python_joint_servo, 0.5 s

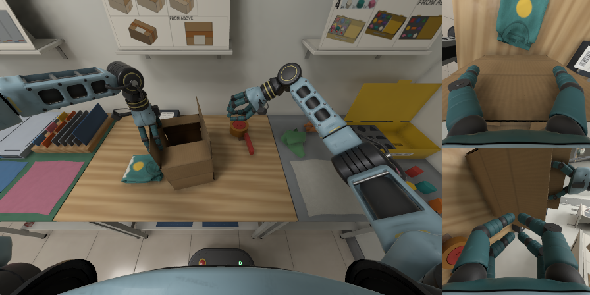R joints 63 24 -46 68 99 -80 -59, 584 -39 273, 0 79 -61, 0 61 79, 3, tips 19 -10 131, 19 10 131, -19 10 131, -19 -10 131. L joints 112 48 -118 92 -76 79 56, 515 252 223, 0 0 -100, 96 28 0, 112, tips 19 66 131, 19 -66 131, -19 -66 131, -19 66 131. Torso joints 764. Base. Head 0 52. Camera 130 1 637, 62 0 -79, 0 -100 0
right.servo_j([1.108, 0.426, -0.798, 1.183, 1.724, -1.402, -1.029])
right.gripper.move(0.003)
right.move_thumb(0.019, -0.010, 0.131)
right.move_index(0.019, 0.010, 0.131)
right.move_middle(-0.019, 0.010, 0.131)
right.move_ring(-0.019, -0.010, 0.131)
left.servo_j([1.959, 0.831, -2.053, 1.614, -1.320, 1.378, 0.977])
left.gripper.move(0.112)
left.move_thumb(0.019, 0.066, 0.131)
left.move_index(0.019, -0.066, 0.131)
left.move_middle(-0.019, -0.066, 0.131)
left.move_ring(-0.019, 0.066, 0.131)
torso.move(0.764)
base.move(0.000, 0.000, 0.000)
head.move(0.001, 0.900)

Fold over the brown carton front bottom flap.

right.servo_j([1.107, 0.426, -0.798, 1.182, 1.724, -1.401, -1.031])
right.move_thumb(0.019, -0.009, 0.131)
right.move_middle(-0.019, 0.009, 0.131)
left.servo_j([1.969, 0.823, -2.087, 1.615, -1.310, 1.350, 0.975])
left.move_ring(-0.019, 0.066, 0.132)
torso.move(0.765)
